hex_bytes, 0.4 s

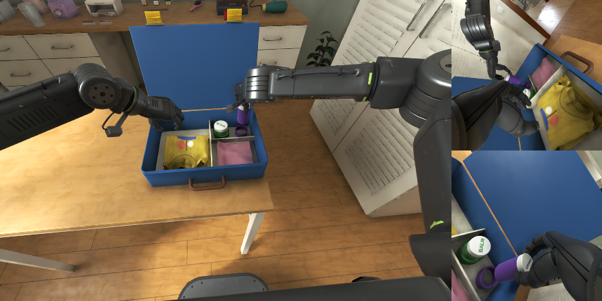R 57 393 496, 13 96 24, -35 -18 92, 32, tips 13 18 105, 18 61 105, 3 63 105, -11 57 102, -23 59 91. L -162 379 383, -8 95 30, -97 -1 -23, 30, tips 13 -18 105, 17 -60 105, 4 -61 105, -11 -61 102, -23 -63 92. Base. Camera 541, 0 79 62, 100 0 0

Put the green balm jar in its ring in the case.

8317EC942800800800CBC80C804801800800800800800800800800800800800800800800800800800800A22800800800800800800800800800800800800800800800800800800
